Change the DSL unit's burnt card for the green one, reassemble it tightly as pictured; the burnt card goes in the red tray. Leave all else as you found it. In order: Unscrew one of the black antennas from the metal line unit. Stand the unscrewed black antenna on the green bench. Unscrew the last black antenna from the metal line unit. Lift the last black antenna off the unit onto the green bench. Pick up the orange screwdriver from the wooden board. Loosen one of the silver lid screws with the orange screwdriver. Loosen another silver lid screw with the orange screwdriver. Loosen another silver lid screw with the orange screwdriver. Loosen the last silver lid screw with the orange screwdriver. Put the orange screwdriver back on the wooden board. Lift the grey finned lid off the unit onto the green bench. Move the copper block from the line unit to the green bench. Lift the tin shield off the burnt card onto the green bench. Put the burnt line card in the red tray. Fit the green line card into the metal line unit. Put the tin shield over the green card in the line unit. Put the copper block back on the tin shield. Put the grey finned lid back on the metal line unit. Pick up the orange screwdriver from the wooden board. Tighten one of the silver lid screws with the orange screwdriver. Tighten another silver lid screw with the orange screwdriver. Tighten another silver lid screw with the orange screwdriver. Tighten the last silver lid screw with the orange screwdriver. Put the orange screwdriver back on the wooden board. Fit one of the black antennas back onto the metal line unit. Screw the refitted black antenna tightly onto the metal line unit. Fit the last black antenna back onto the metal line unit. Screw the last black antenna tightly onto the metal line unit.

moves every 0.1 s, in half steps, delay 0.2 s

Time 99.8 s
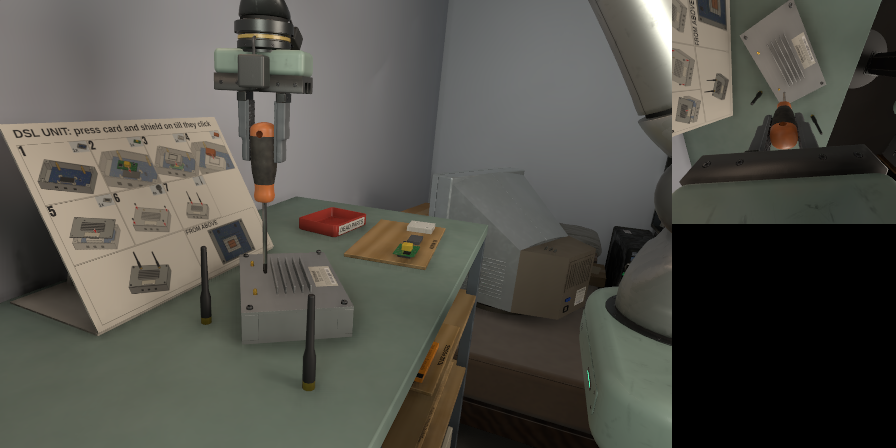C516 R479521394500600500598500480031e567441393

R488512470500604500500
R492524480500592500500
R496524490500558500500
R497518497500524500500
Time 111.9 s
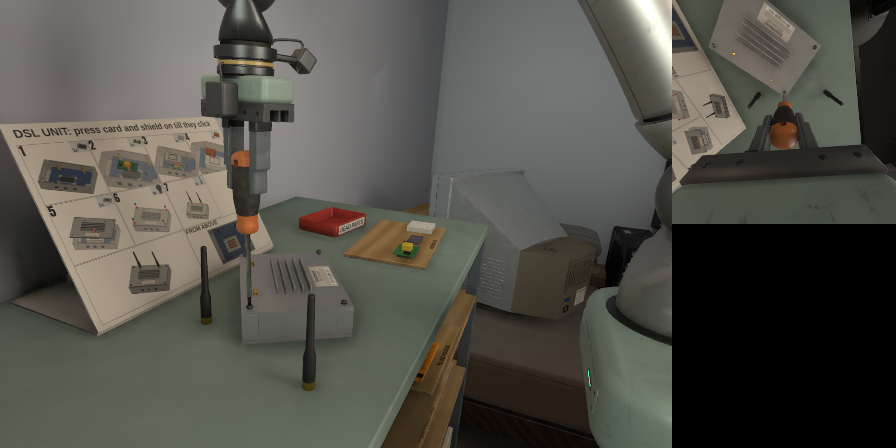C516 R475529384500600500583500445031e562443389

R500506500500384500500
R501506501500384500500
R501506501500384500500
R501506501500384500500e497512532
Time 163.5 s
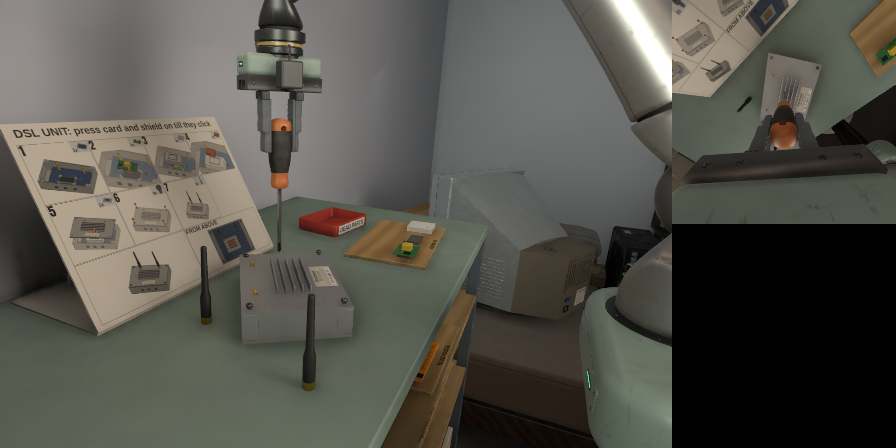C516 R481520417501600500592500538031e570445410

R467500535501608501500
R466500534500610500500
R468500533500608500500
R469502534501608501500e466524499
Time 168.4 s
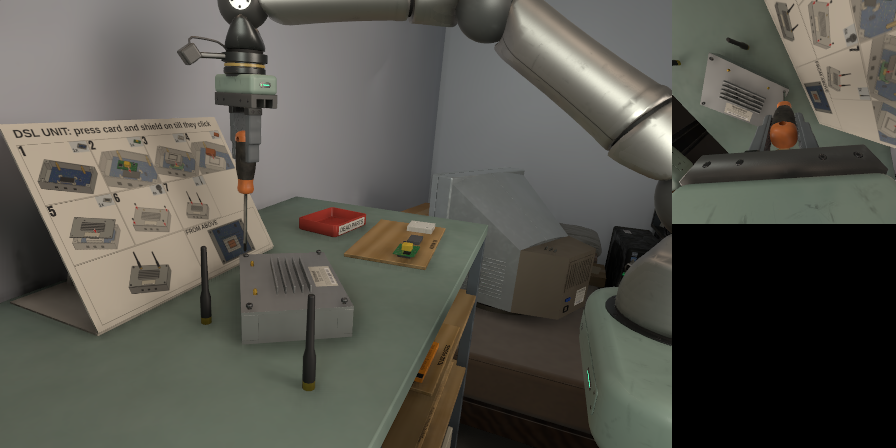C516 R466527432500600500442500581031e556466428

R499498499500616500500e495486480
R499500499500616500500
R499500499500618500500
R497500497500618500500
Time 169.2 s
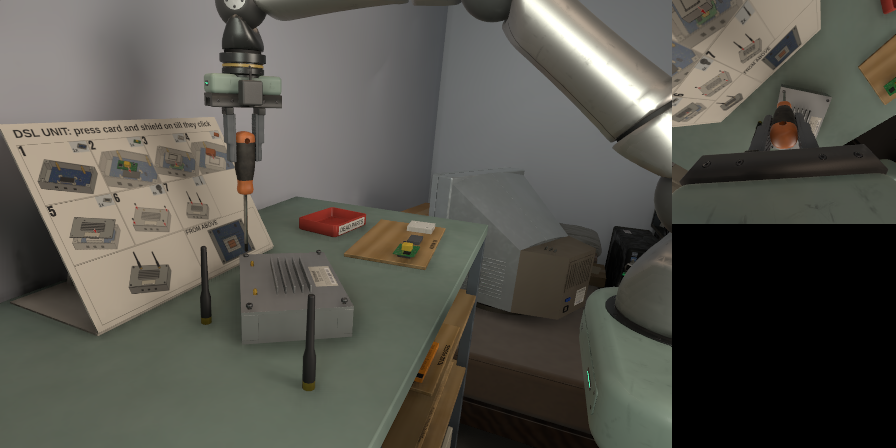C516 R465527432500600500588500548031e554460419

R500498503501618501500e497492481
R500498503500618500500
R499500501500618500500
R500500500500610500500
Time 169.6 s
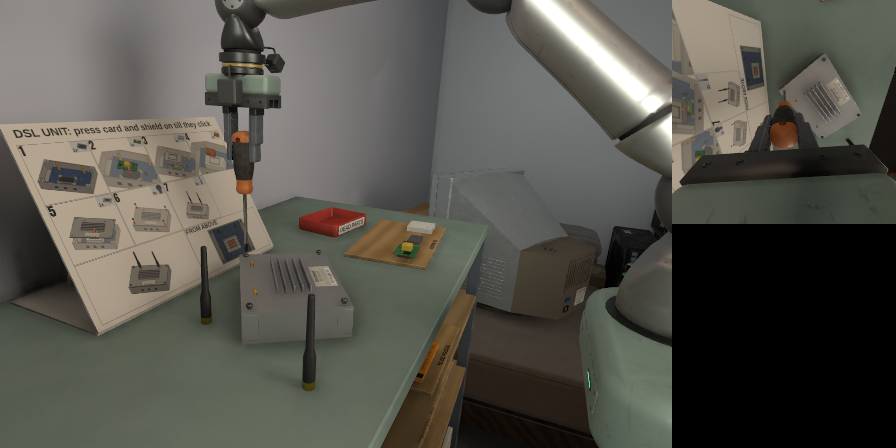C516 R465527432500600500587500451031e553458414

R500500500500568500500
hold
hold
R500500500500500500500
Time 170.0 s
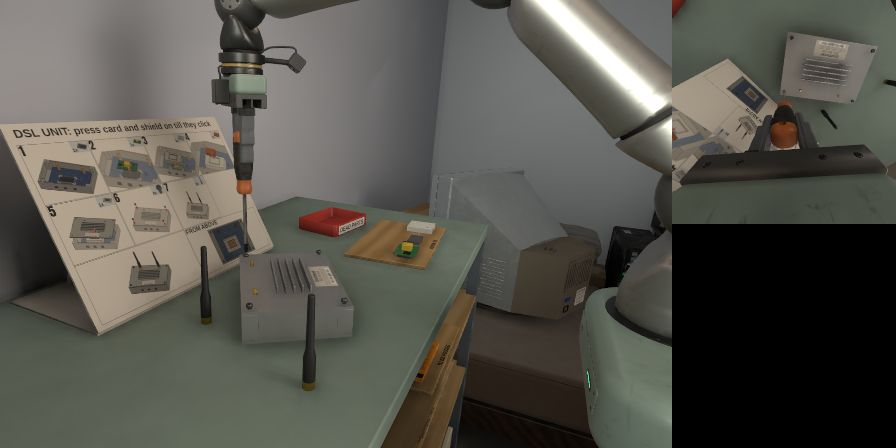C516 R465527432500600500541500409031e552458409

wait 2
R501508499
R501516499
R501512501
hold
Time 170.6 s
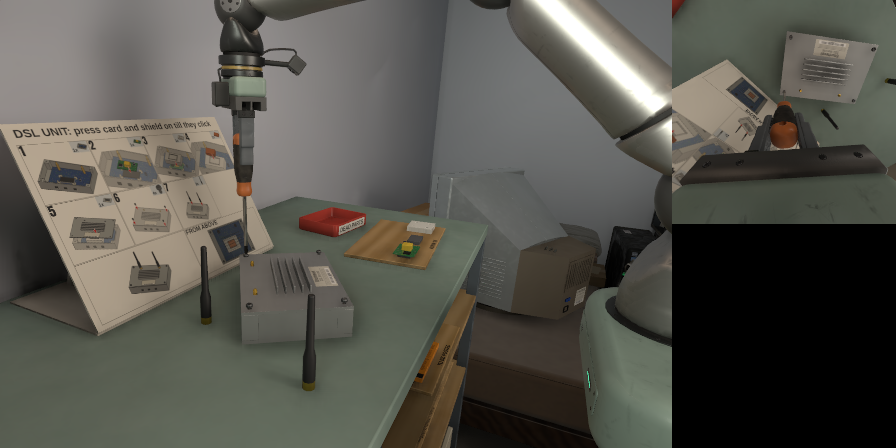C516 R465528432500600500541500409031e551458409

R500506500
hold
R500506500500492500500
R500506500500452500500
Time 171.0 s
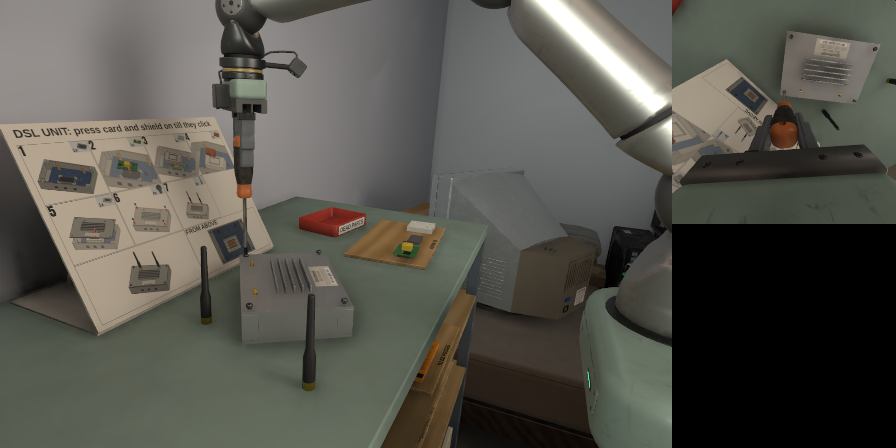C516 R465529432500600500541500409031e552458409

R500506500500408500500e506506524
R500506500500390500500
R500506500499386499500
R500506500500384500500
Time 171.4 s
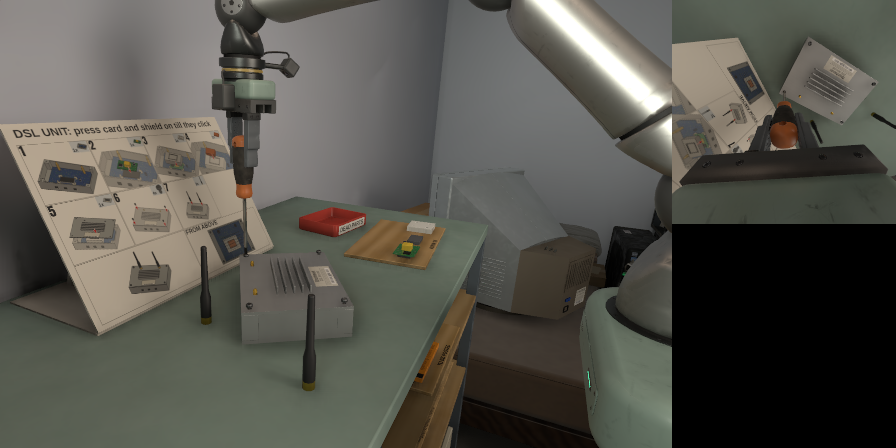C516 R465529432500600500570500429031e552458412

R503506500500384500500e509508527
R503506500500384500500
R501506501500384500500
R501506501500384500500
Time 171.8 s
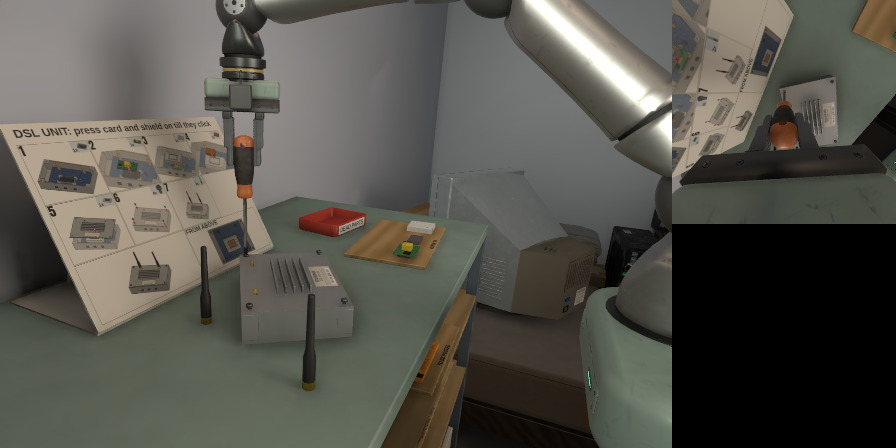C516 R465529432500600500598500518031e554459416

R501506501500384500500e505516528
R501506501500384500500
R500506503500386500500
R500506503500386500500
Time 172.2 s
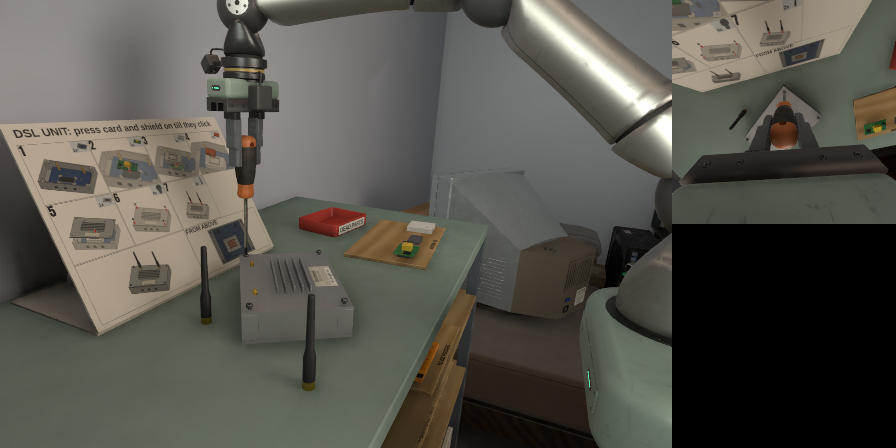C516 R466529432500600500549500587031e555462422

R500506503500384500500e503520530
R500506503500384500500
R500506503500384500500
R500506503500384500500
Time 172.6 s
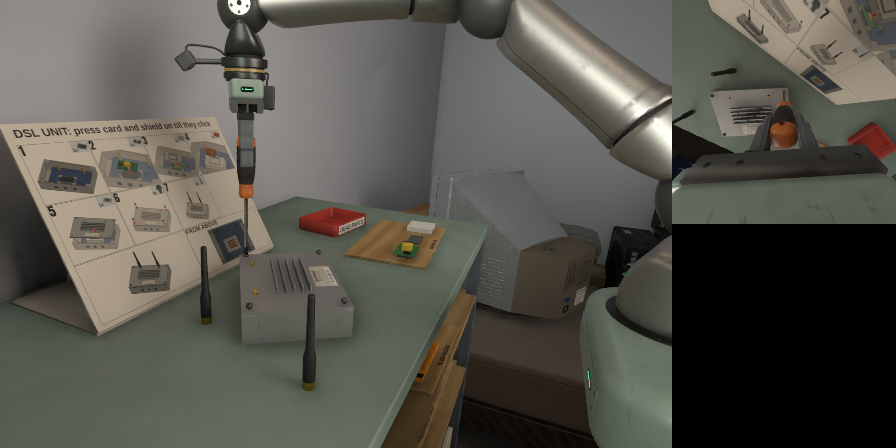C516 R466529432500600500475500597031e556465427

R500506503500384500500e502524526
R498506504500384500500
R498506504499384499500
R497504503499384499500
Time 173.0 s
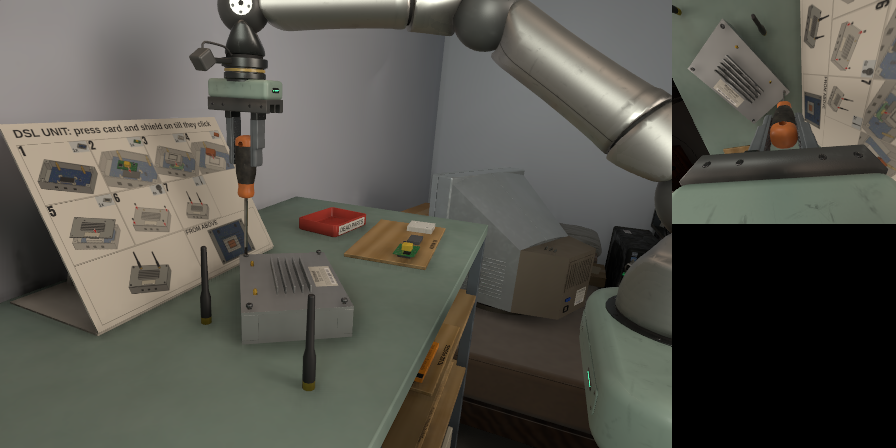C516 R466528432500600501410500543031e556469431

R499500501500398500500e499522520
R501492501499468501500
R501484501499544501500
R501486499500588500500
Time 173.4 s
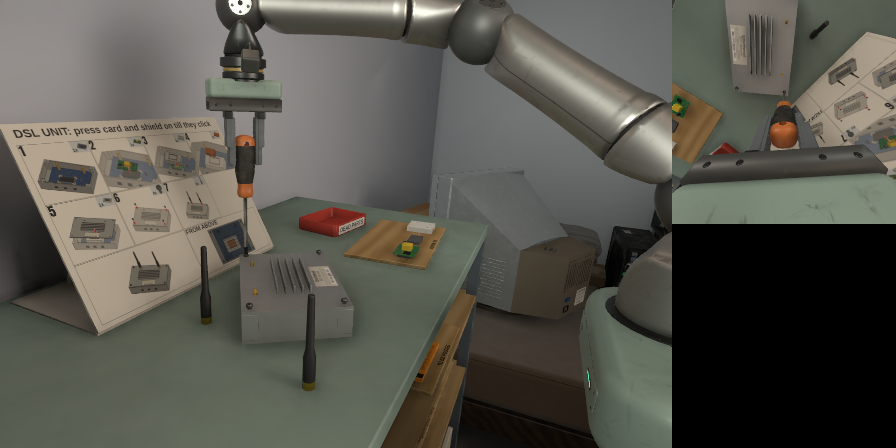C516 R465528433500600501408501462031e556473435

R500496497500608500500
R501500499500616500500e501482483
R501498499500618500500
R501500499500618500500
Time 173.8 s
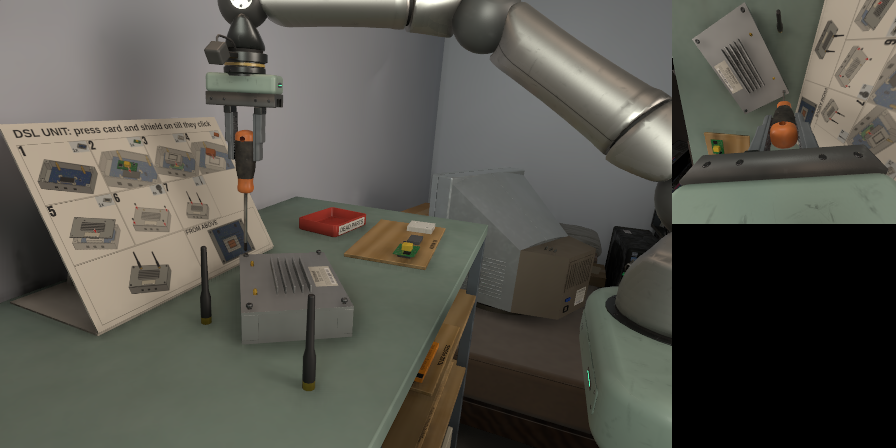C516 R466526433500600500404500527031e556469432

R500500497500616500500e498484480
R499500499500616500500
R499500499500618500500
R499498499500618500500
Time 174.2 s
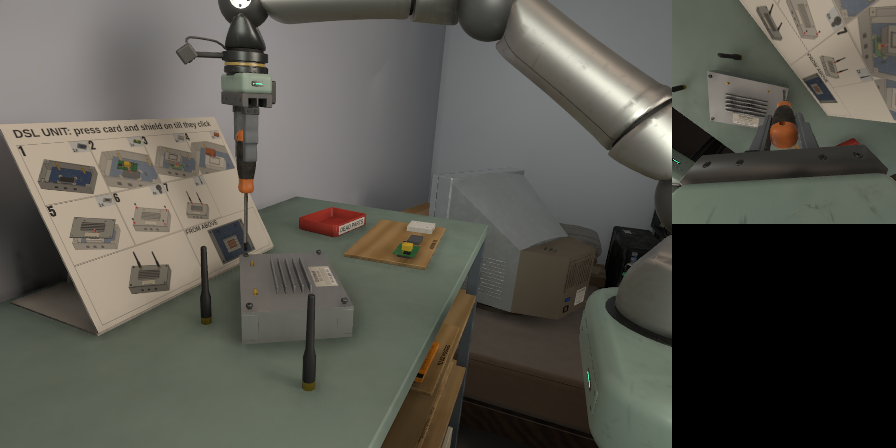C516 R466527432500600500461500592031e556465428

R499500499500618500500e497488481
R499500499500618500500
R500500500500618500500
R499500501500616500500
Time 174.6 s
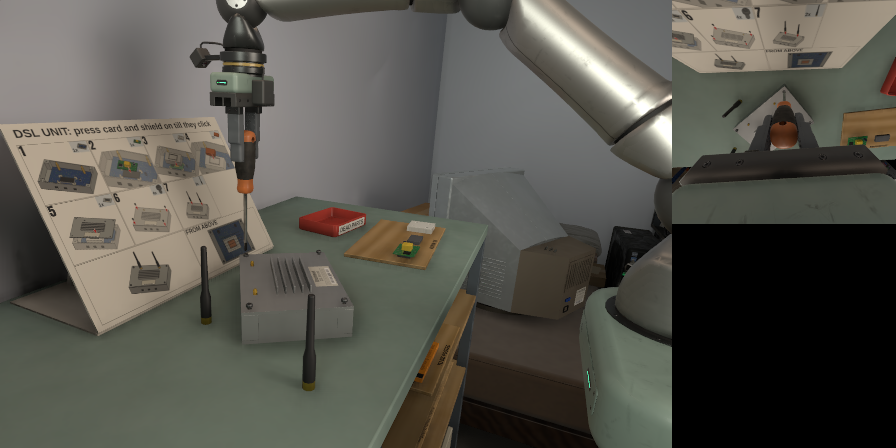C516 R465527432500600500548500587031e555462423

R499500501500616500500e495492480
R497500500500618500500
R499500501501618501500
R499498501501618501500
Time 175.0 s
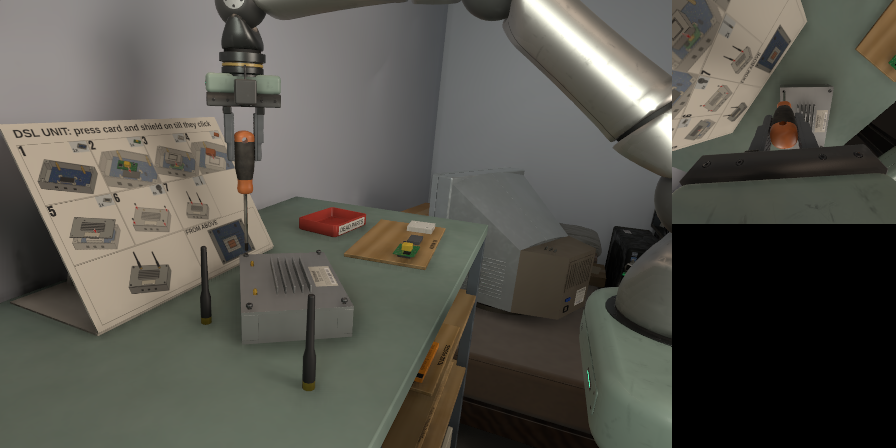C516 R465527432501600500599499517031e554460418

R500498500500618500500e495494483
R499500501500616500500
R500502503500608500500
R500500500501568501500
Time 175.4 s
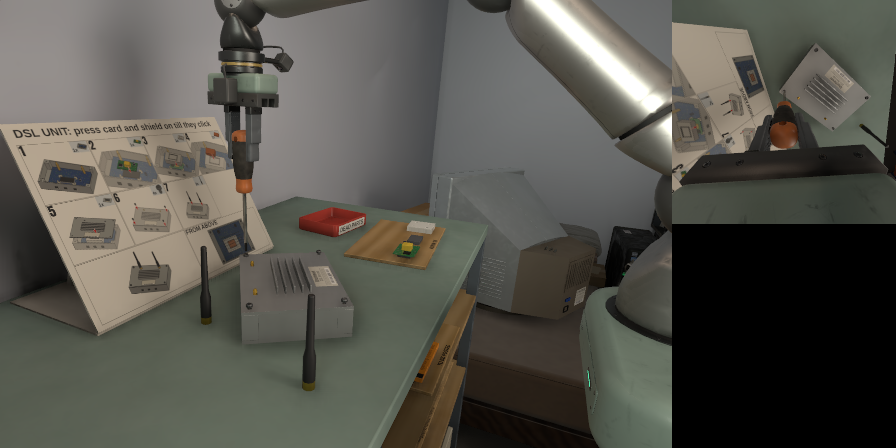C516 R465527432501600500574500433031e553458413

hold
R501498501500504500500
hold
R500500500
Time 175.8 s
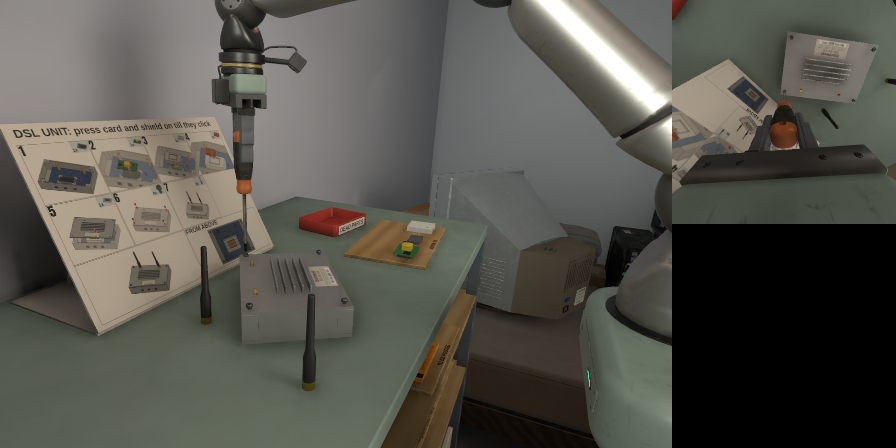C516 R465527432500600500541500409031e552457410

R501502499
R501510499
R500516500500492500500
R499512499500452500500
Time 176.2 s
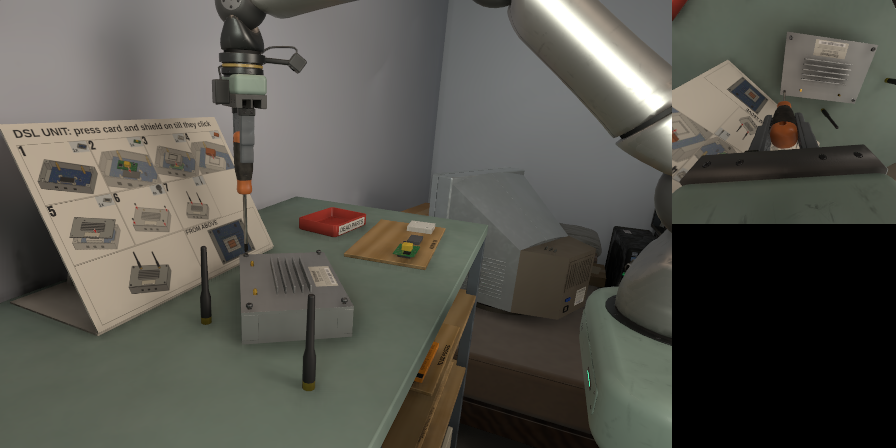C516 R465527432500600500541500409031e552457410

R500506500500408500500e505508523
R500506500499388499500
R500506500499386499500
R501506499500386500500
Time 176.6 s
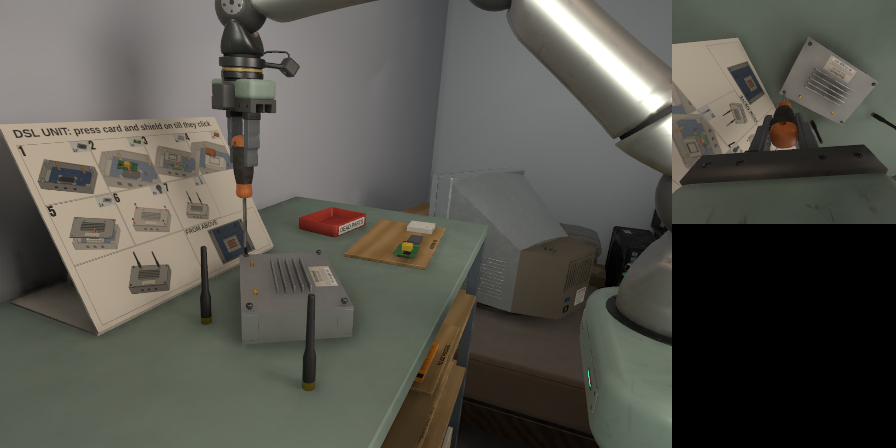C516 R465528432500600500578500437031e552458412

R503506500500384500500e509510527
R501506501500384500500
R501506501500386500500
R501506501500384500500
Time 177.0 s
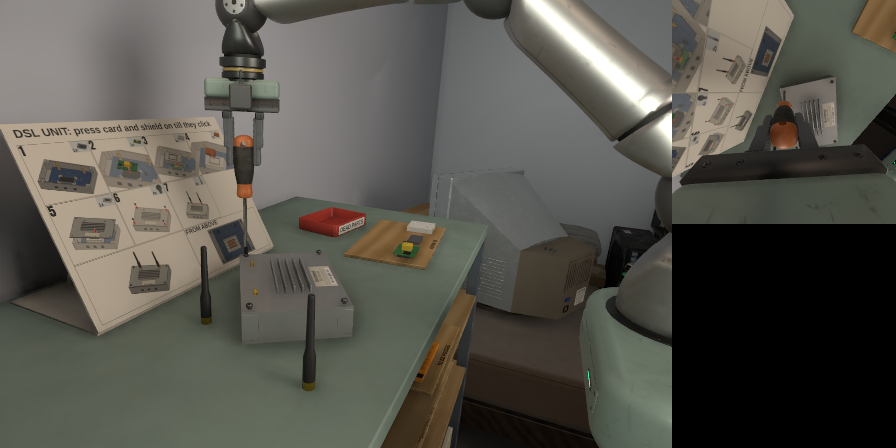C516 R465528432500600500600500508031e554460417

R501506501500384500500e506514527
R501506501500386500500
R501506501500386500500
R501506501500384500500e503516527
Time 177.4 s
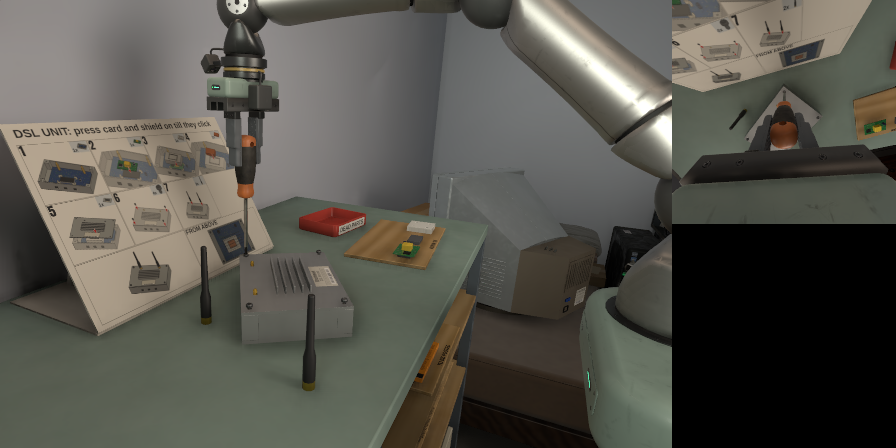C516 R466528432500600500549500587031e555462422

R500506503500384500500
R500506503500384500500
R499506501500384500500e502522526
R499506501500384500500
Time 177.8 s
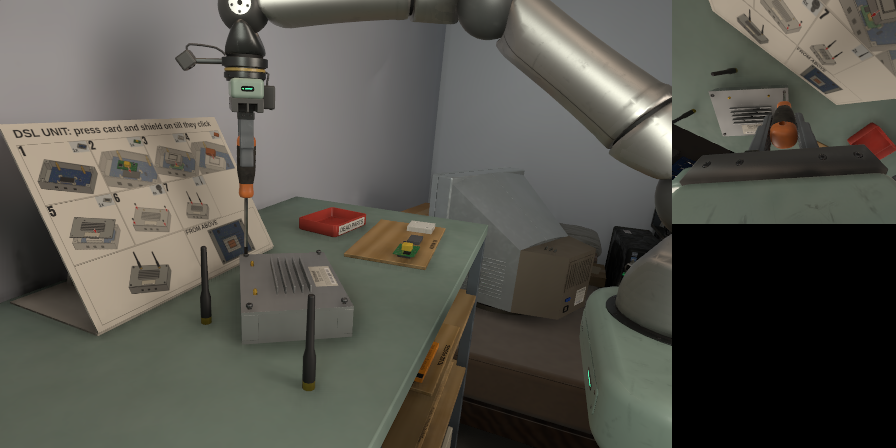C516 R466528432500600500465500594031e556465427

R500506503500386500500
R500506503499386501500
R499506501500384500500e499526523
R497504500500384500500
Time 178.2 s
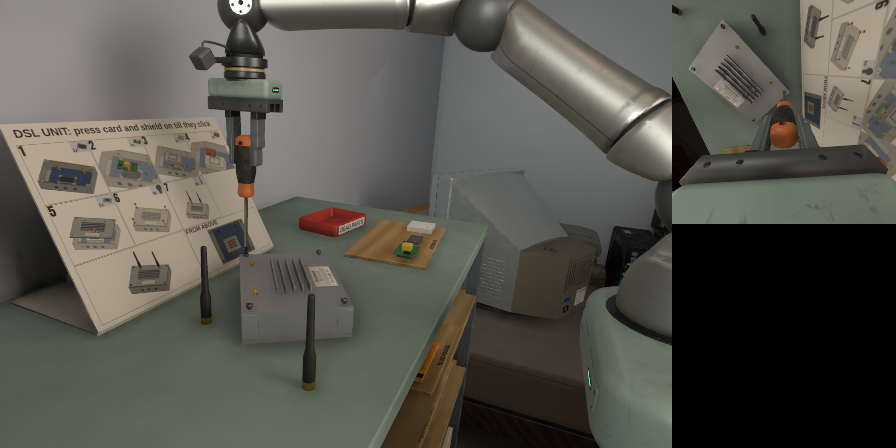C516 R466528433500600500406500533031e556469431

R499500501500398500500
R499492501499468501500
R500484500500544500500
R501486499500588500500e501484486
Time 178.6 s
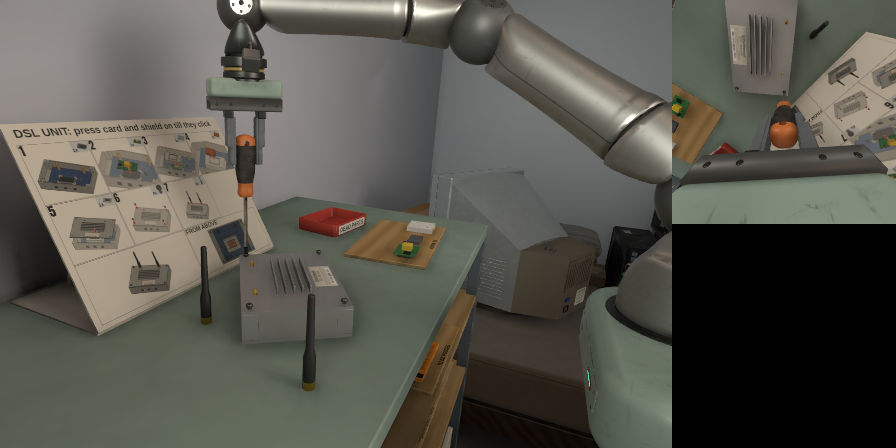C516 R465528433500600500408500460031e556473435

R501494499500608500500e502484487
R503500500500616500500
R500500497500618500500
R500500497500618500500e499484482
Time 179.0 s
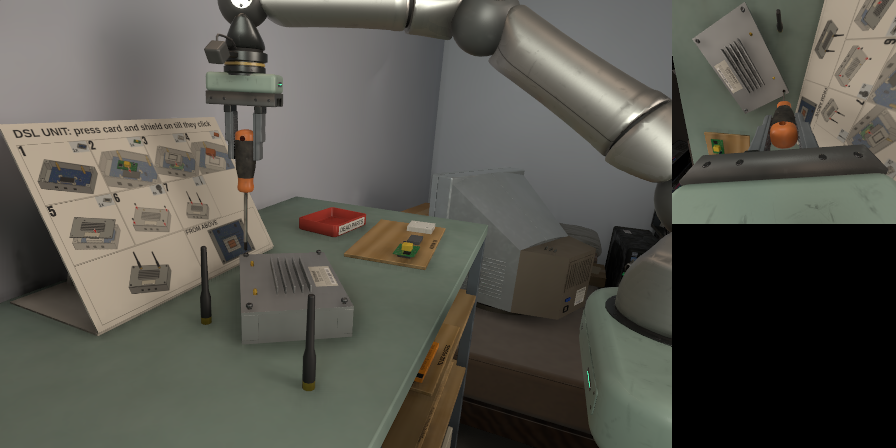C516 R466526433500600500404500527031e556470433

R499500499500616500500
R500500500500616500500
R500498497500618500500
R499500499500618500500e498486480
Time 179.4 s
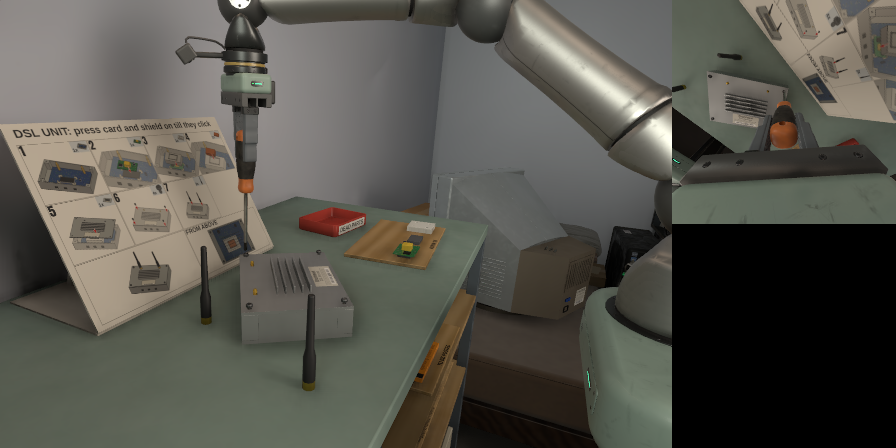C516 R466526432500600500461500592031e556466428

R499500499500616500500
R499500501500618500500
R499498499500618500500
R499500499500618500500e497490481
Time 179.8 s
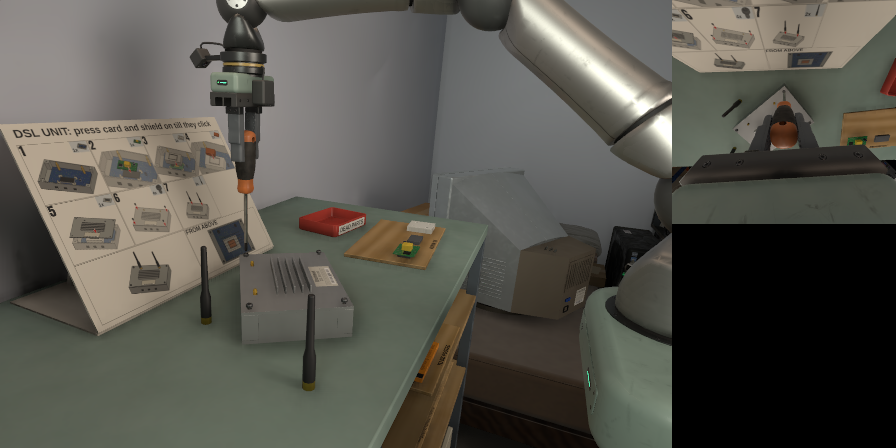C516 R466527432500600500538500593031e555462423

R499500501500618500500
R499500501500616500500
R499500501501616501500
R499500501501618501500
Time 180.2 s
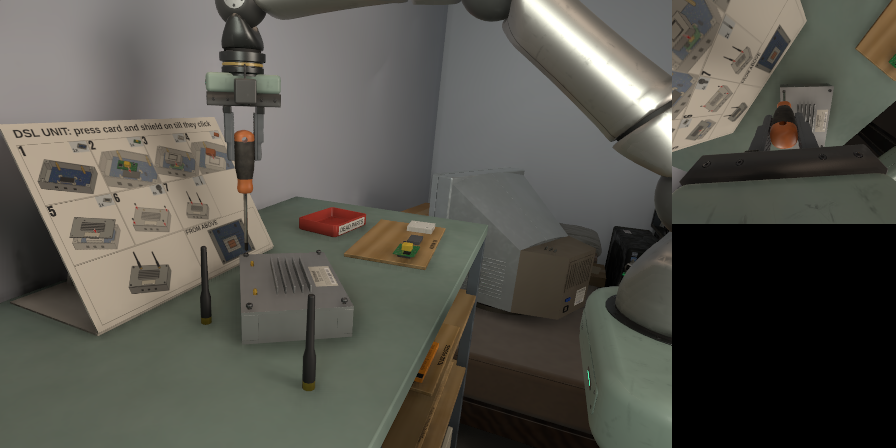C516 R465526432500600500599500517031e554460418

R500498500500618500500e495496483
R499500501500618500500
R500502503500610500500
R500500500500566500500
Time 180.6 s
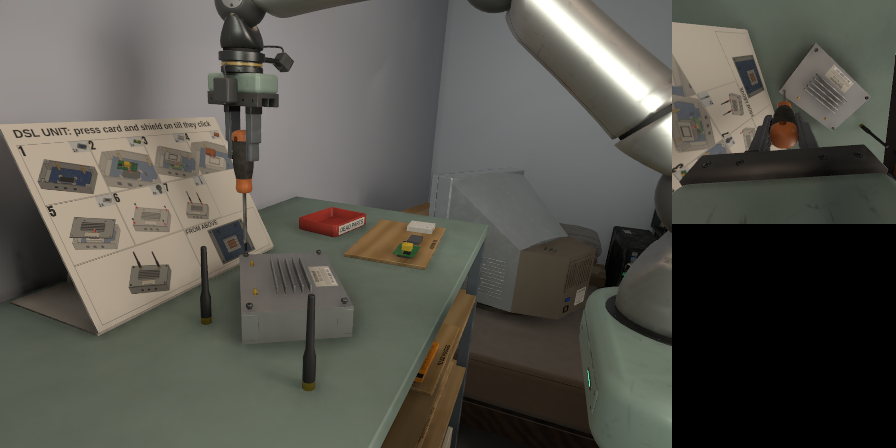C516 R465526432500600500581500442031e553458413

R501498501500522500500
hold
R500500500
hold
